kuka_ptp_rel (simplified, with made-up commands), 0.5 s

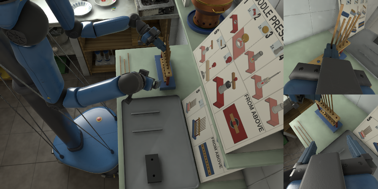R joints 18 -12 131 41 -96 -55, 425 -171 237, 46 54 -70, 77 -64 1, 94. L joints 1 1 94 63 -58 -71, 567 53 182, 56 -75 -35, -80 -60 0, 4. Torso joints 831. Base. Camera 278 -732 978, 11 55 -83, 97 -23 -2

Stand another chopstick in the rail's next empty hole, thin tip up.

L: PTP_REL {A1 -0.01, A2 0.26, A3 -3.81, A4 2.05, A5 1.57, A6 -3.78}
L: GRIP(0.0)
